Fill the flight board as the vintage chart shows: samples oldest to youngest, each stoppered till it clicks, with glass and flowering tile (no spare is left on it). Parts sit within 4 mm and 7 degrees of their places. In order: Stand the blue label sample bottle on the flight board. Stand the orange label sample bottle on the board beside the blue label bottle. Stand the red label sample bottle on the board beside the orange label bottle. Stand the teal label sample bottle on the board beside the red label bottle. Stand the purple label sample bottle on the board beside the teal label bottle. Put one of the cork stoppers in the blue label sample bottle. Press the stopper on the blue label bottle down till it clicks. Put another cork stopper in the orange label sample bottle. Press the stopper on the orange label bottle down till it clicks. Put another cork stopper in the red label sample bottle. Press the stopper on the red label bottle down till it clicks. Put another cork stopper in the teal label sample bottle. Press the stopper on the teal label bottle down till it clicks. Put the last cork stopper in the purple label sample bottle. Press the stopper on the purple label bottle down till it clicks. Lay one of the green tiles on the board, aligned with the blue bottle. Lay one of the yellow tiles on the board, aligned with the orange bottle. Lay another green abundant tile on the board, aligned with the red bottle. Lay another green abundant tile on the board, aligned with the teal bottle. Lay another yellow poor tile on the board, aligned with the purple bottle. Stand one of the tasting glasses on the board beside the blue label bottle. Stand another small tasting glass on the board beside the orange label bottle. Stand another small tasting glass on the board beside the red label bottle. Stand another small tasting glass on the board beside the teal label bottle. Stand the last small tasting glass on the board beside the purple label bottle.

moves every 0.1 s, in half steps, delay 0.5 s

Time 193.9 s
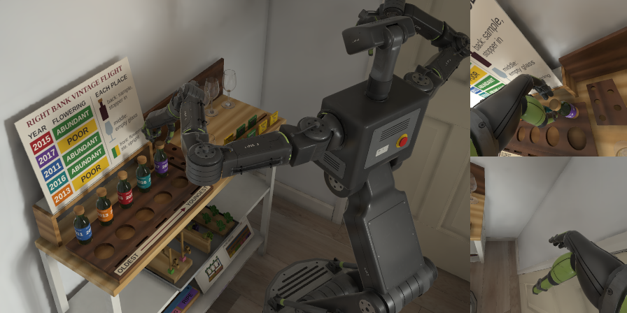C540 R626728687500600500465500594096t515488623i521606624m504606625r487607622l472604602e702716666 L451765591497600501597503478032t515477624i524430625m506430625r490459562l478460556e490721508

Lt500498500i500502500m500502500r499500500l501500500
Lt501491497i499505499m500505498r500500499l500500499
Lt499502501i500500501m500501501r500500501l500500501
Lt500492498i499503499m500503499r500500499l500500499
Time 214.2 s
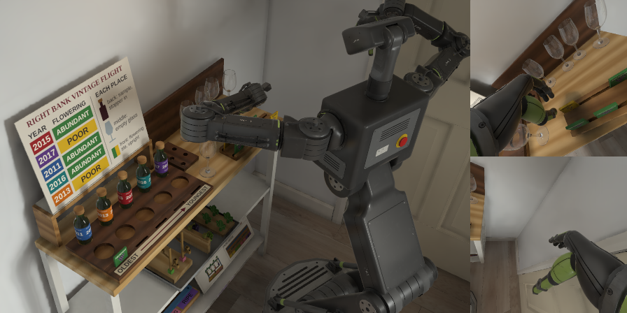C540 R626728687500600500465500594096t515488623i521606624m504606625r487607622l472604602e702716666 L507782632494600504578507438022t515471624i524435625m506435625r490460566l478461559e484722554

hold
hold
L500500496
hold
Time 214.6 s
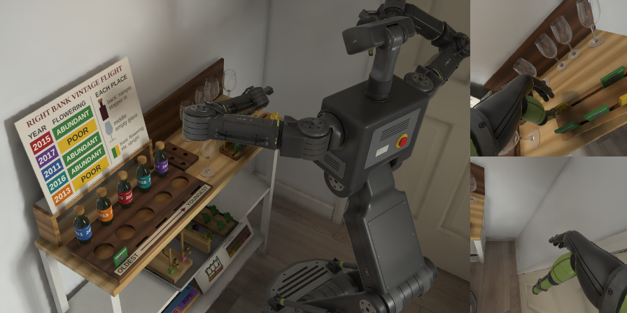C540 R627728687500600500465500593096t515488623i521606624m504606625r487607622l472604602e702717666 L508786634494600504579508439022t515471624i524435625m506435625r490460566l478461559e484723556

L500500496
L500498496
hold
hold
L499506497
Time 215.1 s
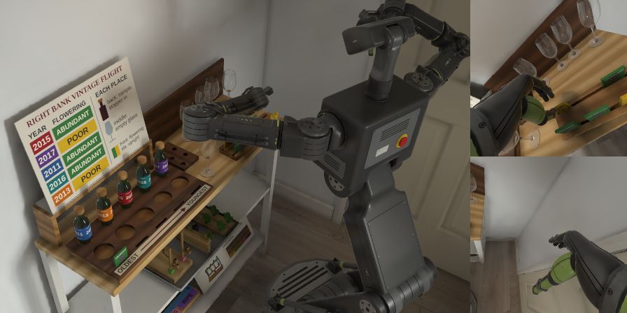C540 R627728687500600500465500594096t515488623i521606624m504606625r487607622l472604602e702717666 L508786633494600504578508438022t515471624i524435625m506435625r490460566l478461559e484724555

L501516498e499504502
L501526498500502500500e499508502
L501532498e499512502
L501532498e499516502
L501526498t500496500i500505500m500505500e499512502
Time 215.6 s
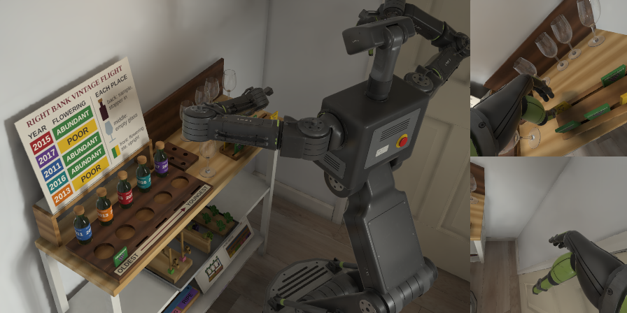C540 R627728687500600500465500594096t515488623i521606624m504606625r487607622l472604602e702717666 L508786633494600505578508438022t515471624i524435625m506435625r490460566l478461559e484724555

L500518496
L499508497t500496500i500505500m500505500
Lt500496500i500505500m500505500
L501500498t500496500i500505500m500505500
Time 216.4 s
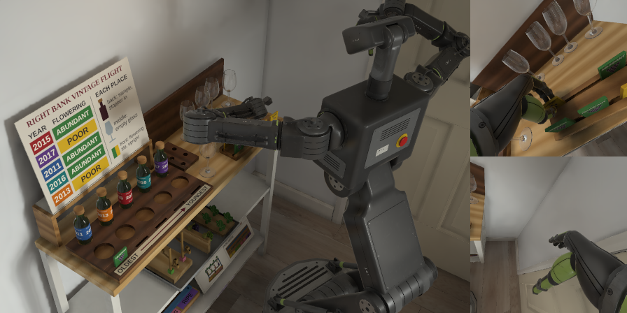C540 R626728687500600500465500593096t515488623i521606624m504606625r487607622l472604602e702716666 L508796633494600504578507438012t515467624i524440625m506440625r490460566l478461559e485728556

Lt501490496i498503498m500503497r500499498l501499499
Lt502484494i498506497m499505496r500500497l501499497
Lm499506496r500500497
Li499508497m499507497r500500497l501500498
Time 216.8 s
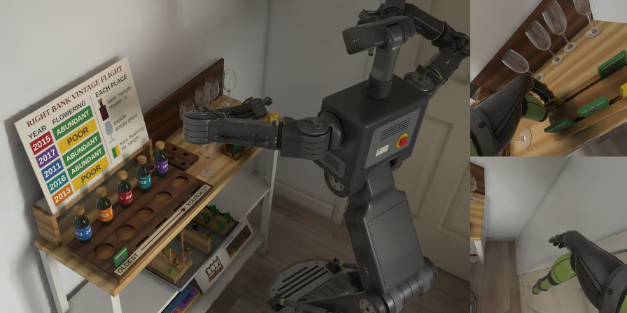C540 R627728687500600500465500594096t515488623i521606624m504606625r487607622l472604602e702716666 L508796633494600504578508438004t515464625i524445626m506446626r490460566l478461559e485728556

Li498508497r500500497l501500498
Ll500500498
L499494497r500500497l500500498
L499482497
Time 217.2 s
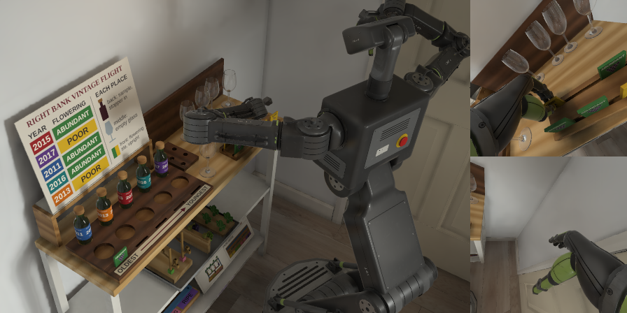C540 R627728687500600500465500594096t515488623i521606624m504606625r487607622l472604602e702716666 L508796633494600504578507438001t515462624i524445625m506446625r490460564l479460557e485728556

L499466497r500499497l500499498
L489450491
L476438479
L468426469499500497500t501486495r500499499l500499499e494460443
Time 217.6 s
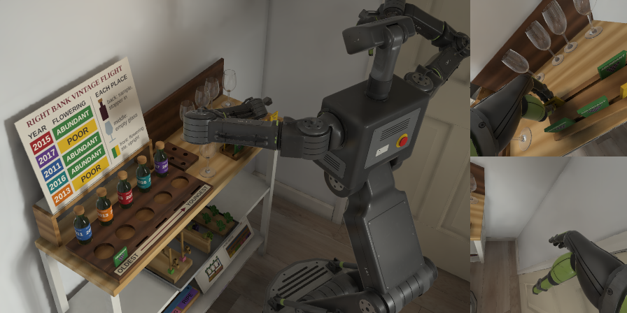C540 R627728687500600500465500593096t515488623i521606624m504606625r487607622l472604602e702716666 L508796633494600504578507438001t515462624i523446625m506446625r490460560l479460555e485728556

L466418462e498456438
L465412459497500497500
L467412456r499499499l500499499
L465410455497498497500
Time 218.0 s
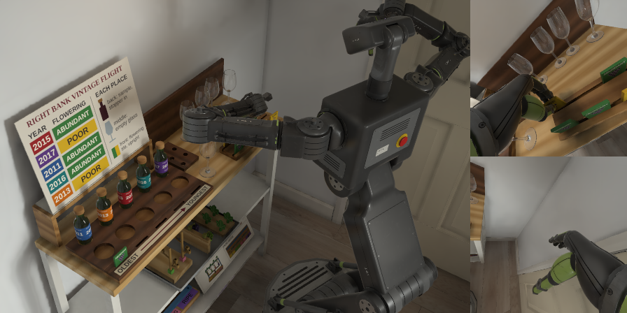C540 R627728687500600500465500593096t515488623i521606624m504606625r487607622l472604602e702716666 L506788632494600505578508438001t515462624i523446625m506446625r490459558l479459552e484723551

L464418452495498496500
L460430446495500496500
L458450439493500495500
L450470429492498494500e517504429
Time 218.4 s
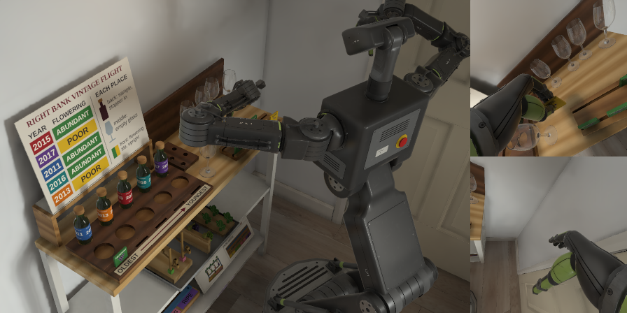C540 R627728687500600500465500594096t515488623i521606624m504606625r487607622l472604602e702717666 L498770624496600503578505438001t515462624i523446625m506446625r490458557l478459552e484715536

L444486418492498494500
L443502413492498494500
L445516414490498492500
L449524415490498492500
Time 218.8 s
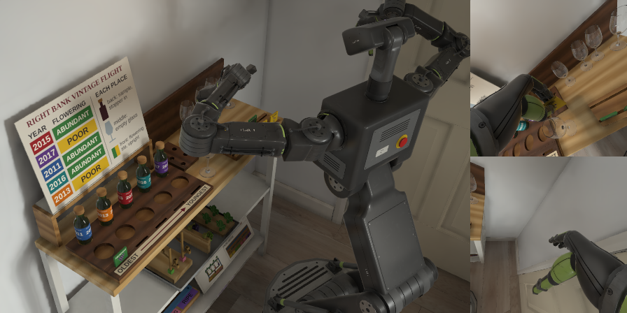C540 R626728687500600500465500593096t515488623i521606624m504606625r487607622l472604602e702717666 L490754613498600500578501438001t515462624i523446625m506446625r490458556l478458551e486714522

L449532415490498493500
L451536416488498493500
L451538416489498491500
L452538417490498492500
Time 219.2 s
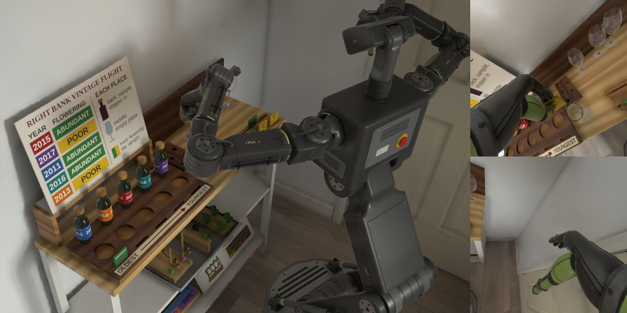C540 R626728687500600500465500593096t515488623i521606624m504606625r487607622l472604602e702716666 L478753595503600494579494439001t515462624i523446625m506446625r490458556l478458551e491719506

L452538417490498493500
L455538416490498493500e528518470
L455538416492498494500
L455538416492498494500
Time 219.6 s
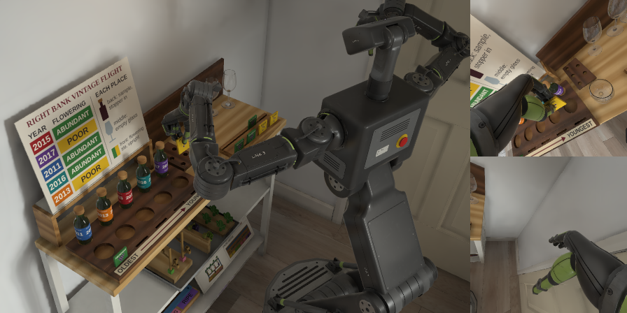C540 R626728686500600500465500594096t515488623i521606624m504606625r487607622l472604602e702716666 L467760577510599486579484441001t515462624i523446625m506446625r490458556l478458551e498724494

L456540414490500493500
L459538413492500494500
L460536414493498495500
L462536415493498497500e514510488
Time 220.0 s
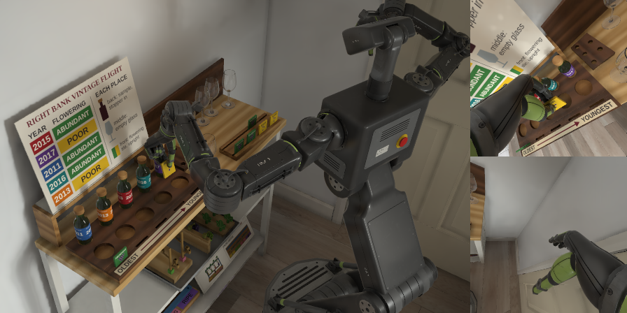C540 R626728686500600500465500593096t515488623i521606624m504606625r487607622l472604602e702716666 L457769558516597479579475444001t515462624i523446625m506446625r490458556l478458551e504727487

L467536419494500498500
L475534426496500498500
L481532438496498498500
L491528459
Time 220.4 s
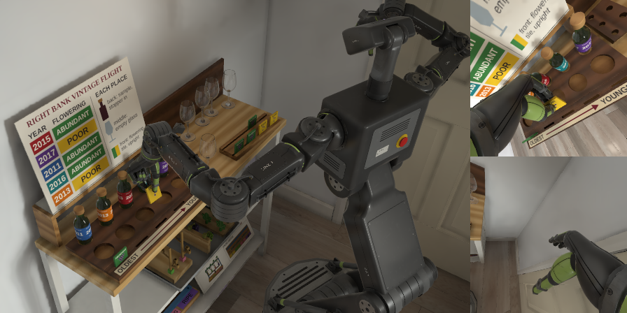C540 R626728686500600500465500593096t515488623i521606624m504606625r487607622l472604602e702716666 L447778539521594474578467446001t515462624i523446625m506446625r490458556l478458551e508728483

L497526475
L502514490
hold
L501498503
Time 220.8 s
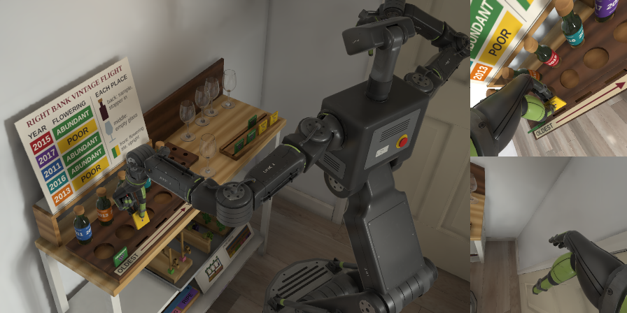C540 R626728686500600500465500593096t515488623i521606624m504606625r487607622l472604602e702716666 L440786522524593471577464448001t515462624i523446625m506446625r490458556l478458551e510729482

hold
L502498501
L504502500504504502500
L507504499507508503500
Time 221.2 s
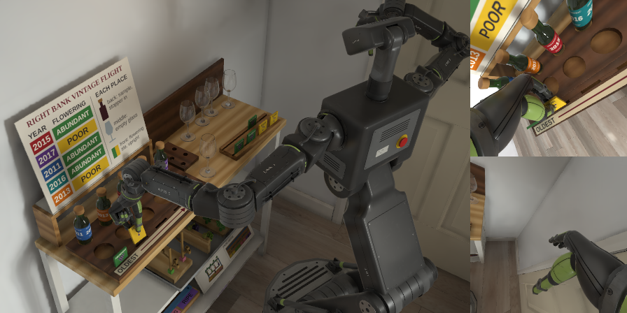C540 R626728686500600500465500593096t515488623i521606624m504606625r487607622l472604602e702716666 L439791517524592470577463448001t515462624i523446625m506446625r490458556l478458551e511729481

L506506500
L502506501
L499504502
L498500506
L500498506503500503500
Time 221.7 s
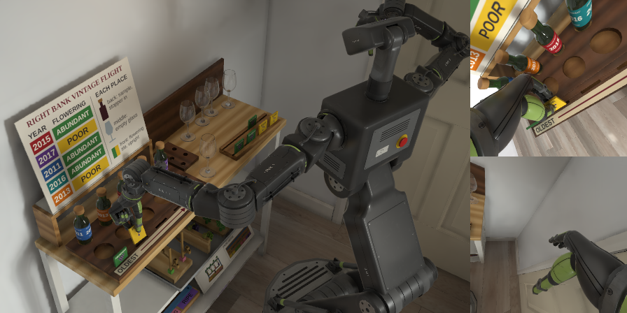C540 R626728686500600500465500593096t515488623i521606624m504606625r487607622l472604602e702716666 L439791517523593471577465446001t515462624i523446625m506446625r490458556l478458551e512730480

L502498505505500509500
L508496501509500515500
L514496497515500521500e548524468
L518496494517500527500e559528464
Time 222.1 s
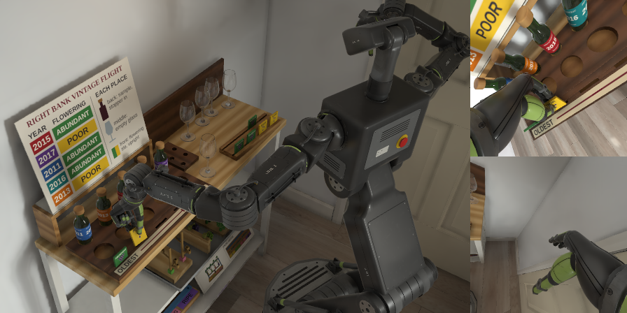C540 R626728686500600500465500593096t515488623i521606624m504606625r487607622l472604602e702716666 L440793517522594472576466445001t515462624i523446625m506446625r490458556l478458551e512730480

L516498494515500526500e559528468
L516500494514500523500
L513502495516500520500
L512504492516500518500
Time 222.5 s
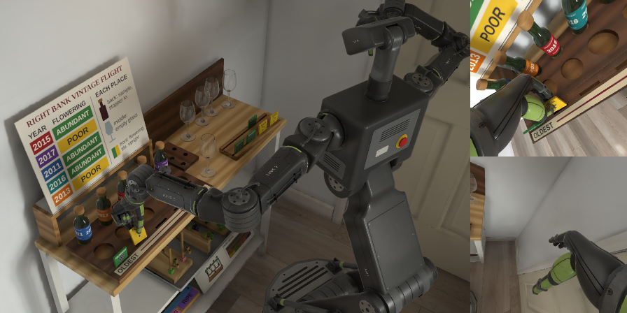C540 R626728686500600500465500593096t515488623i521606624m504606625r487607622l472604602e702716666 L440793518514596477578475443001t514462624i523446625m506446625r490458556l478458551e518733476

L508506490516500513500
L506508492517500507500
L501508492515500500500
L497508492513500495500
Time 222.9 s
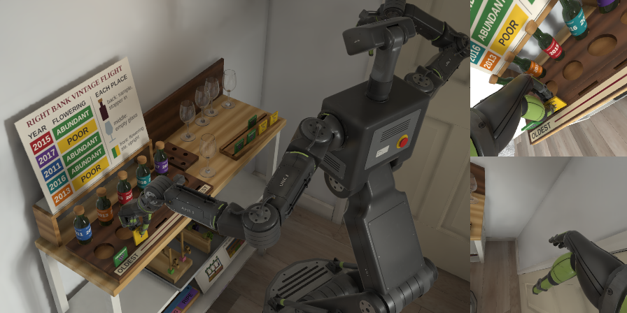C540 R627728686500600500465500594096t515488623i521606624m504606625r487607622l472604602e702716666 L442793517496599489581497441001t514462624i523446625m506446625r490458556l478458551e530738470

L495504496509500493500
hold
hold
hold
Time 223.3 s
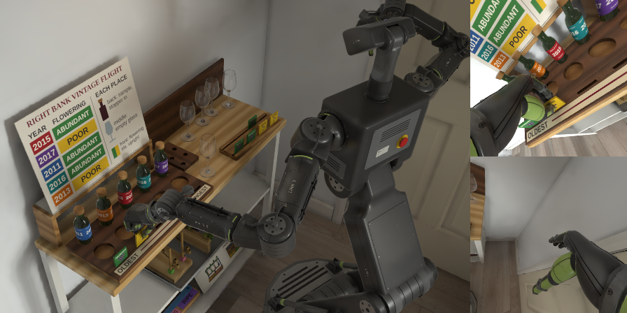C540 R627728686500600500465500593096t515488623i521606624m504606625r487607622l472604602e702716666 L444794516488599501581510442001t515462624i523446625m506446625r490458556l478458551e536742468

hold
hold
L503498503
L502498505
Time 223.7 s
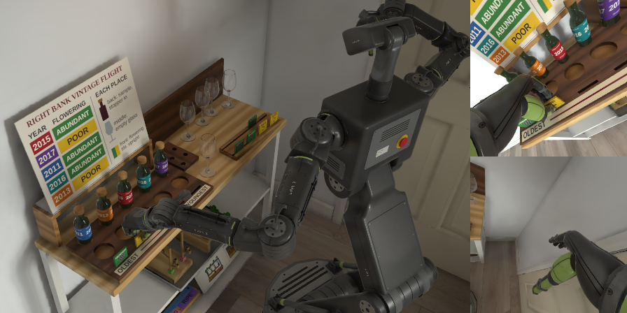C540 R626728686500600500465500593096t515488623i521606624m504606625r487607622l472604602e702716666 L443795515491599507581511443001t515462624i523446625m506446625r490458556l478458551e536743469

L501498503
hold
hold
Lt500491497i499505498m500504498
